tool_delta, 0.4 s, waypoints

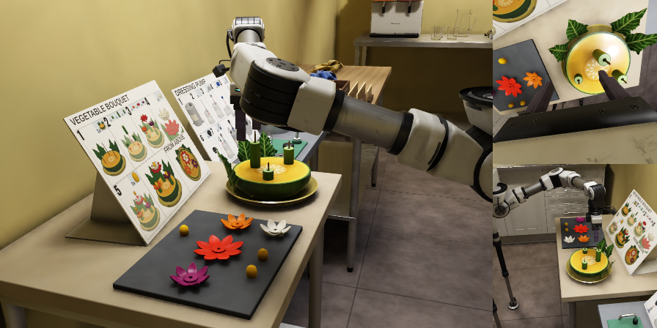R 0 314 1093, -1 100 1, 38 -1 93, 86. Base. Camera 494, -1 34 94, 100 2 0

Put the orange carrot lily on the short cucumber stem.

R469364579500498498500 B500500500
